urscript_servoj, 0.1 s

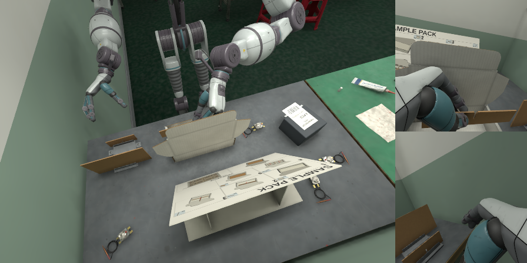R joints -48 16 17 133 -35 -28 121, 299 -438 876, 76 17 -63, 34 -92 17, 119, tips 21 -14 152, 30 130 154, 6 130 155. L joints 30 36 -57 123 7 -52 91, 526 -77 935, 11 -67 -73, -99 -7 -9, 0, tips 21 -47 153, 29 -67 155, 6 -68 154. Torso joints 566. Base. Camera 888 -137 1489, -50 8 -86, 28 96 -8
servoj([-0.8312, 0.2706, 0.2964, 2.3143, -0.6083, -0.4933, 2.1148]) # right
rq_move(0) # right
set_thumb([0.021, -0.014, 0.152]) # right
set_index([0.030, 0.130, 0.154]) # right
set_middle([0.006, 0.130, 0.155]) # right
servoj([0.5260, 0.6225, -0.9926, 2.1418, 0.1277, -0.9131, 1.5811]) # left
rq_move(255) # left
set_thumb([0.021, -0.047, 0.153]) # left
set_index([0.029, -0.067, 0.155]) # left
set_middle([0.006, -0.068, 0.154]) # left
set_torso([0.566])
set_base([0.000, 0.000, 0.0000])

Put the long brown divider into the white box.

servoj([-0.8302, 0.2710, 0.2970, 2.3143, -0.6078, -0.4938, 2.1150]) # right
servoj([0.5107, 0.6715, -0.9803, 2.1130, 0.1434, -0.8360, 1.5815]) # left
set_thumb([0.022, -0.053, 0.151]) # left
set_index([0.029, -0.063, 0.154]) # left
set_middle([0.006, -0.066, 0.153]) # left
set_base([0.000, 0.000, -0.0001])
